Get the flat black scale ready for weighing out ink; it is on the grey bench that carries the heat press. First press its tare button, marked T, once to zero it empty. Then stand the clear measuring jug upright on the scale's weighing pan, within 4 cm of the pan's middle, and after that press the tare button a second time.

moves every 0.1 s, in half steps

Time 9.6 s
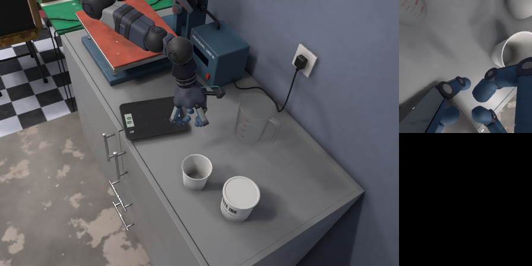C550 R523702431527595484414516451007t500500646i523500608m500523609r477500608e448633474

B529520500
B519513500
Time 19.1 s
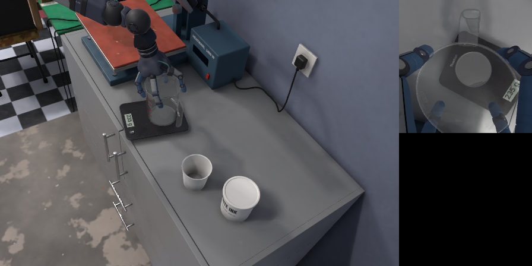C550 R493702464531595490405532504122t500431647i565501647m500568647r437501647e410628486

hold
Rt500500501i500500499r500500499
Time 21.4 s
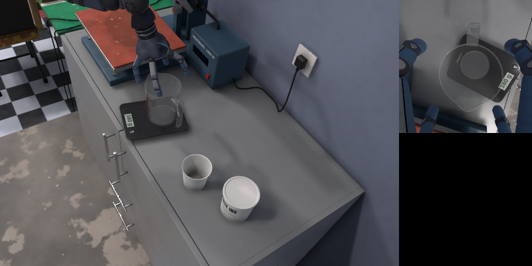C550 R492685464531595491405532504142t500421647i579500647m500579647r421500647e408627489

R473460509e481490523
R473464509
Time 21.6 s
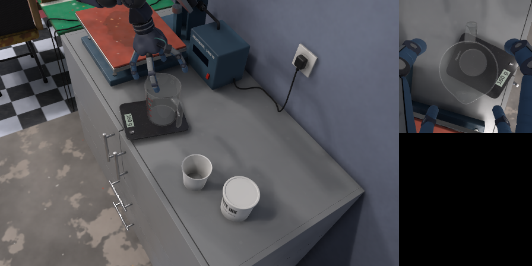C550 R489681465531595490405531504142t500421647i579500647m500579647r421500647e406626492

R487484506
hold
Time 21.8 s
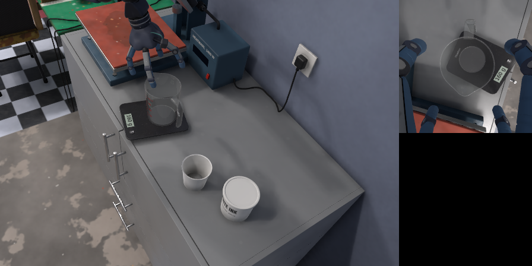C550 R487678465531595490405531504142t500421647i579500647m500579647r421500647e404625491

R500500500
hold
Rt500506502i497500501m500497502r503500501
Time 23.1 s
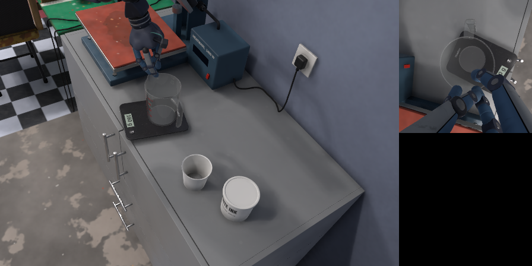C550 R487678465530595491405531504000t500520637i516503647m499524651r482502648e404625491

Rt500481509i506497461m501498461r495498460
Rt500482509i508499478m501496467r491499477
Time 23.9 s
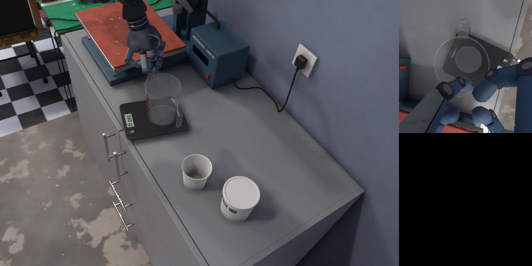C550 R484681463529595488405530505007t500500646i523500608m500523608r477500609e404624497

R441548452489504506500e517482584
R443560452486498508500e518488560
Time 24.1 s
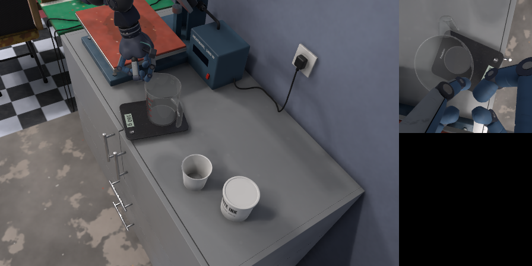C550 R478686458527595484404528506007t500500646i523500608m500523608r477500609e405622505

R451570455485492511500
R459580456484484513500
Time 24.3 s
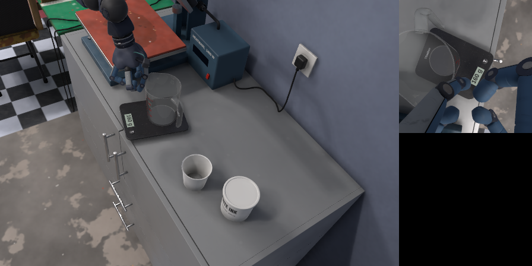C550 R474691455525595481403526503007t500500646i523500608m500523608r477500609e407622508

R471588459487480512500
R479592464489480511500
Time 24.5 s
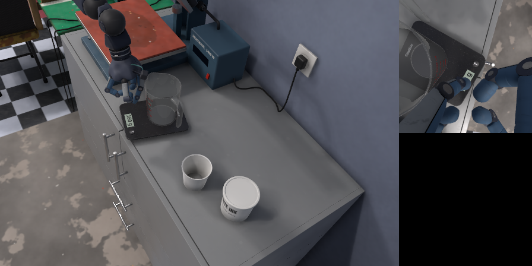C550 R469703449521595478402520493007t500500646i523500608m500523608r477500609e414623511

R489588472493486508500
R492576477493492506500
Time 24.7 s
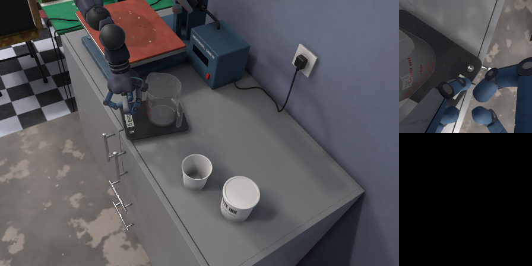C550 R468713446520595476402517487007t500500646i523500608m500523608r477500609e419626510

R496560483497500503500
R497538490
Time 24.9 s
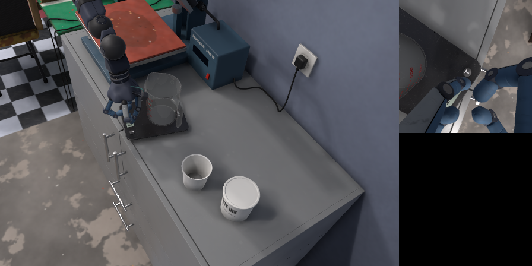C550 R467720444519595475402515486007t500500646i523500608m500523608r477500609e421627507

R500516496
hold
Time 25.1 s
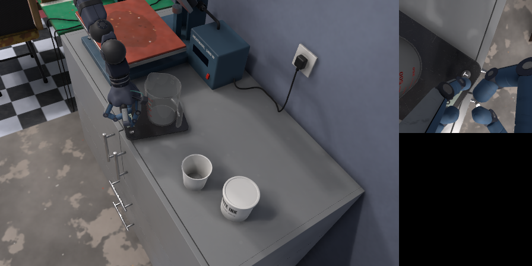C550 R467722444518595475402515487007t500500646i523500608m500523608r477500609e422628506

R500498500500502500500
hold
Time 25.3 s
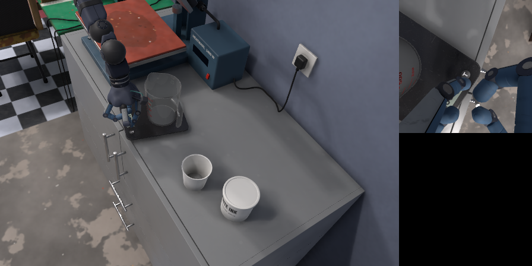C550 R467722444518595475402515487007t500500646i523500608m500523608r477500609e422628506

R500500500
hold
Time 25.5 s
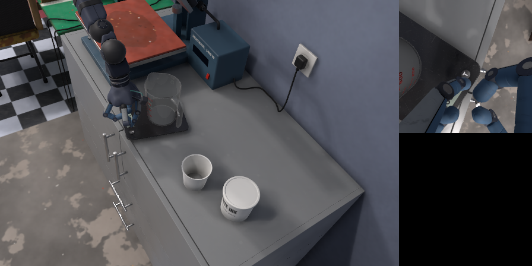C550 R467722444518595475402515487007t500500646i523500608m500523608r477500609e422628506

R503508497
R505518493
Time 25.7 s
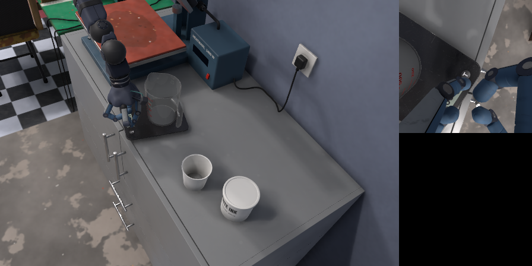C550 R468723444518595475402515487007t500500646i523500608m500523608r477500609e422628505

R505522491
R503520497
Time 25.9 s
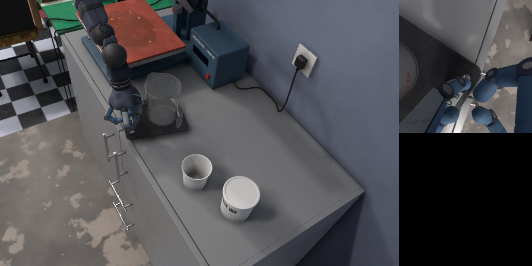C550 R468724443518595475402515487007t500500646i523500608m500523608r477500609e424629504

R503516499
R499512502
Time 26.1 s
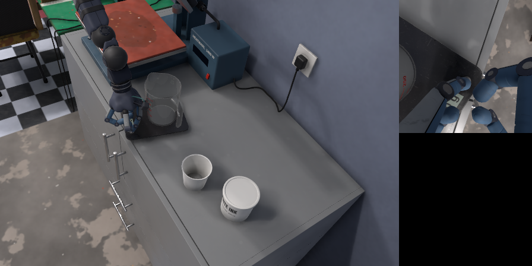C550 R468727443518595475402515487007t500500646i523500608m500523608r477500609e424630503

R498494499
R494468498500502500500
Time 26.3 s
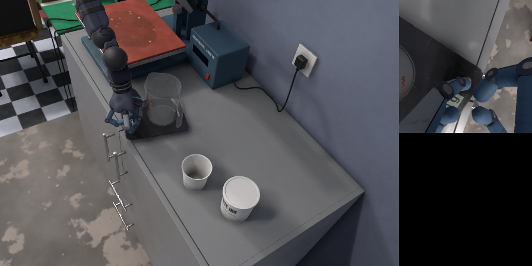C550 R469727443518595475402515487007t500500646i523500608m500523608r477500609e424629503

R487444491500510500500
R475430482500520500500
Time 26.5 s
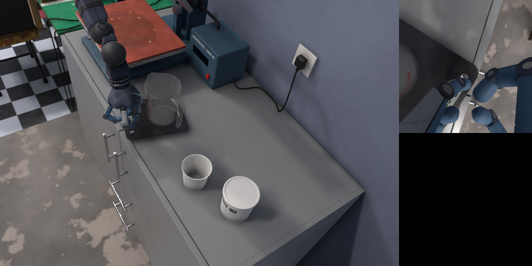C550 R467721442517595474402515490007t500500646i523500608m500523608r477500609e424628506

R467428474500528500500
R460434470500532500500
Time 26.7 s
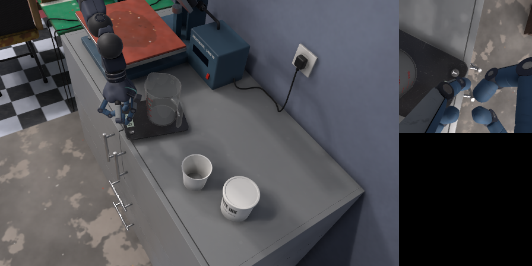C550 R463713439515595473401516500007t500500646i523500608m500523608r477500609e425627511

R458446469499532502500
R458456469499530502500
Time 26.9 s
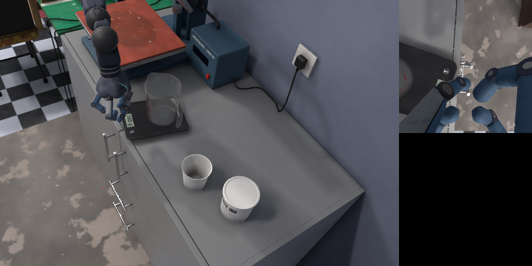C550 R459706436511595471402515512007t500500646i523500608m500523608r477500609e429626513

R466468476500524500500
hold
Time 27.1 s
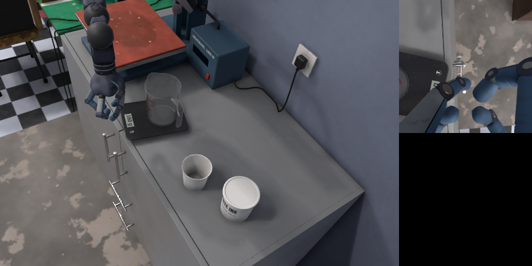C550 R455703433509595470404516522007t500500646i523500608m500523608r477500609e433627515

R495498496
hold
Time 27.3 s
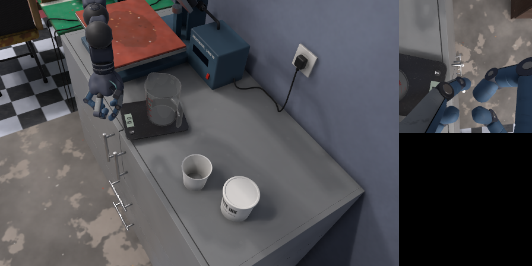C550 R455702433508595470404516523007t500500646i523500608m500523608r477500609e433627514

hold
Rt500495502i501500504m500501504r499500503
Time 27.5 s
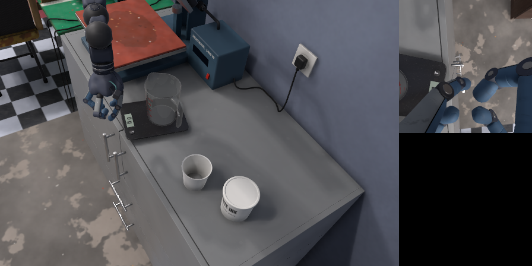C550 R455702433508595470404516523007t500500646i523500608m500523608r477500609e433627514

Rt500475508i509500521m500509521r491500520
Rt500450509i533500537m500533537r467500537
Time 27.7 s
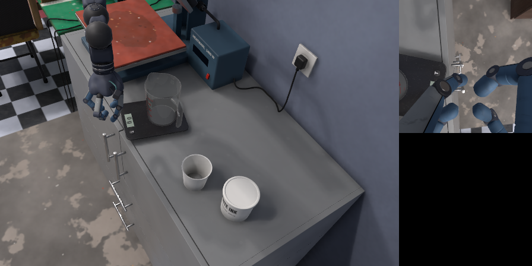C550 R455702433508595470404515523025t500486652i527500621m500527621r473500620e433627514

Rt500433502i550500534m500550534r450500534
Rt500442495i553500518m500553518r447500518
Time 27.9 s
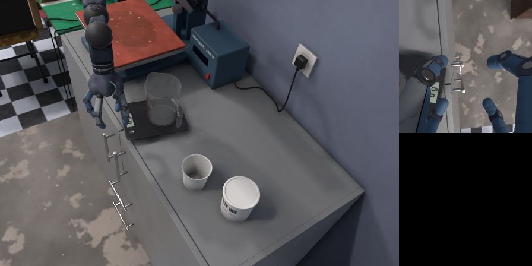C550 R455702433508595470404515523102t500443655i560500647m500560647r440500647e433627514

hold
Rt500481493i517500498m500517498r483500498
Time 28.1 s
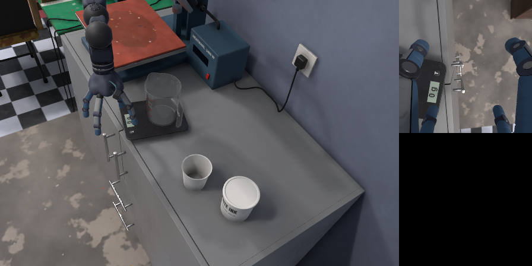C550 R455702433508595470404515523146t500421650i583500647m500583647r417500647e433627514

Rt500491496
hold
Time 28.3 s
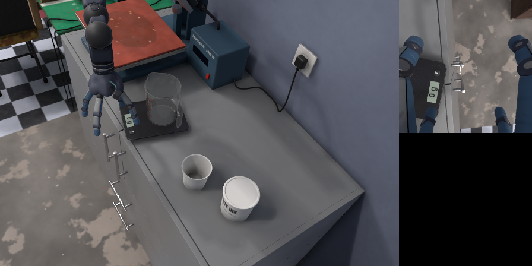C550 R455702433508595470404515523150t500415647i585500647m500585647r415500647e433627514

Rr499500500
hold
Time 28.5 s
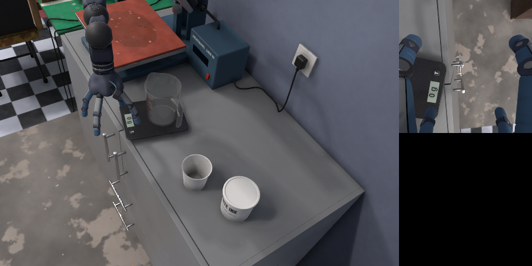C550 R455702433508595470404515523150t500414647i586500647m500586646r414500646e433627514

hold
hold
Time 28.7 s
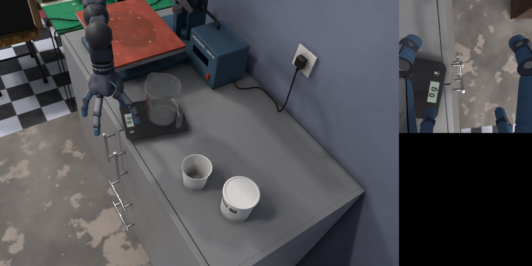C550 R455702433508595470404515523150t500414646i586500647m500586646r414500647e433627514

hold
hold
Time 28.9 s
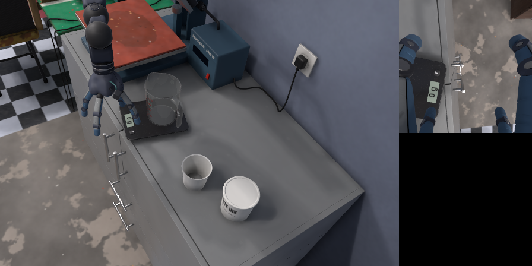C550 R455702433508595470404515523150t500414646i586500647m500586646r414500647e433627514

hold
hold
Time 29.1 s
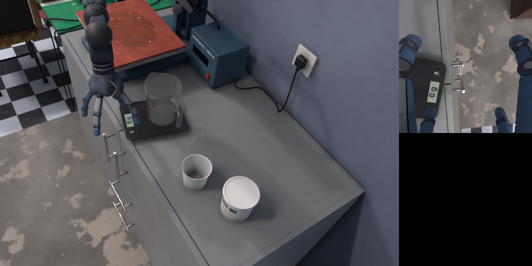C550 R455702433508595470404515523150t500414646i586500647m500586646r414500647e433627514

done
